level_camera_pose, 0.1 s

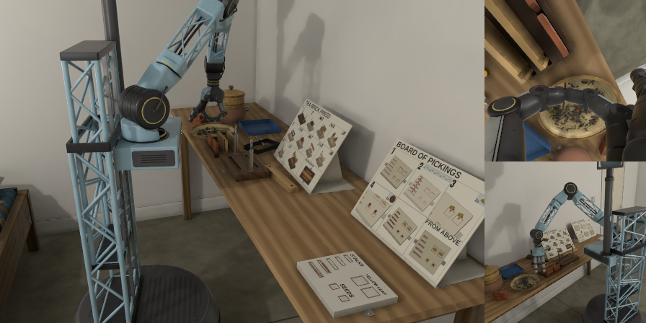R -144 623 2060, -4 100 2, -95 -5 32, 0, tips 0 -11 159, 30 102 172, 0 8 162, -30 111 168. Base. Camera 1520, 0 38 93, 100 -1 0
R464656765496600502405495532000t500500500i500500500m500500500r500500500 B500500500

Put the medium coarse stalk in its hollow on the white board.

R472649751496600501410495543000t500505498i500501500m500492496r500501499
